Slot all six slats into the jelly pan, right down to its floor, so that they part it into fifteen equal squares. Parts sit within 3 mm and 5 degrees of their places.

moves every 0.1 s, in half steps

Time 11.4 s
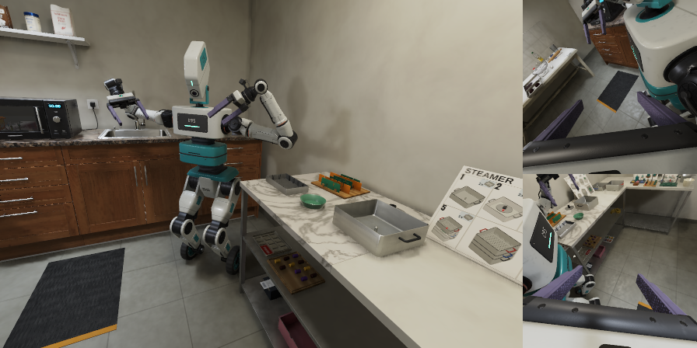C519 R332543568561566457430520431128e282539658 L445533543421561508533531589128e536554552

B468500483
R500500498 B473500486
R500500498 B478500488
B484500491
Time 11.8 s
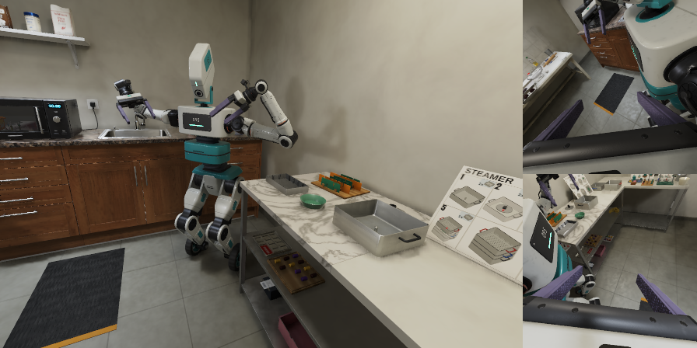C519 R334543582559566454427520434128e289539675 L445533552422561511537531588128e538554558

B489500494
B494500497
B498500501
B500500510
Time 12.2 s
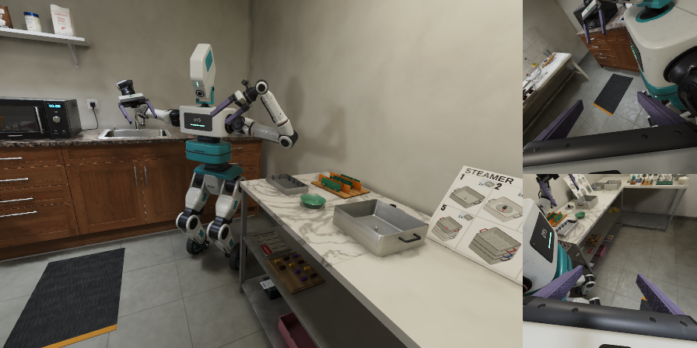C519 R334543585559566454427520435128e290539679 L446533554422561512537531587128e538554560

B501500520
L502500502 B500500531
R502500498 B500500540
B500500549
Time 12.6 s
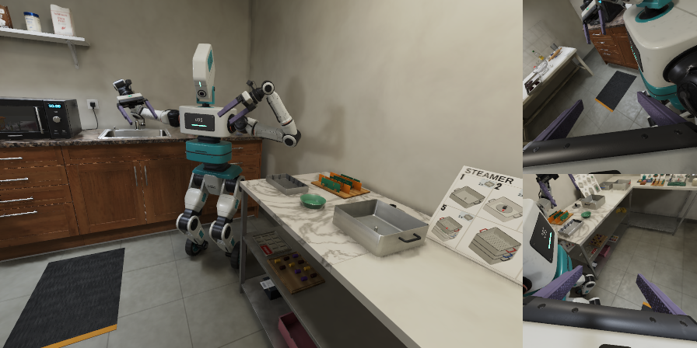C519 R340543575564566460434520427128e287539667 L454533557421561504528531591128e544555570

L502500500 B500500557
B499500565
B499500570
B500500574
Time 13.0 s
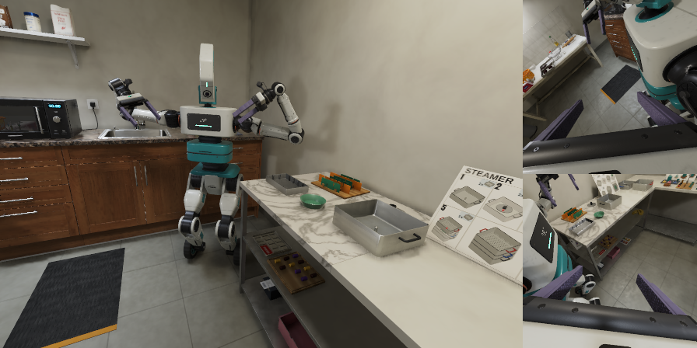C519 R353543561570566474450520416128e283539640 L469533566422561487509531595128e554555595

B500500577
B500500578
B500500578
B500500577
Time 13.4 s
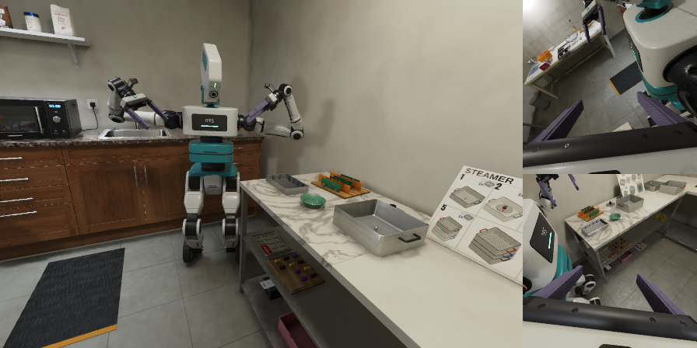C519 R372543547575566492472520406128e285539608 L484533579427561469486531594128e559555628

B500500574
B500500569
B500500564
B500500557
